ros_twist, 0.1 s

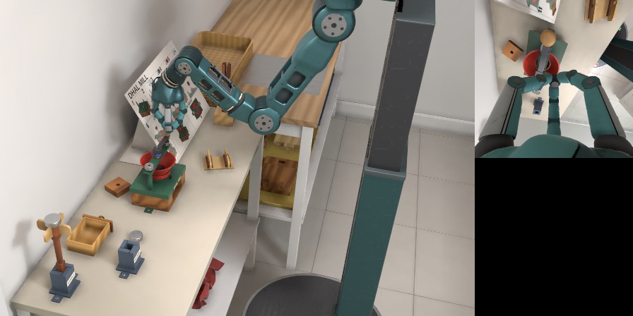R 512 44 233, -1 1 -100, -98 22 1, 12, tips 0 -12 151, 13 7 151, -14 8 151. Base. Camera -31 1494 1229, 18 -79 -58, -97 -25 4

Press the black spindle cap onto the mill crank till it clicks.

twist: {linear: {x: 0.075, y: 0.099, z: -0.041}, angular: {x: 0.01, y: -0.05, z: 0.35}}
gripper: {position: 0.043}
thumb: {thumb_x: 0.000, thumb_y: 0.000, thumb_z: 0.000}
index: {index_x: 0.000, index_y: 0.000, index_z: 0.000}
middle: {middle_x: 0.000, middle_y: 0.000, middle_z: 0.000}
cmd_vel: {linear: {x: 0.000, y: 0.000}, angular: {z: 0.00}}
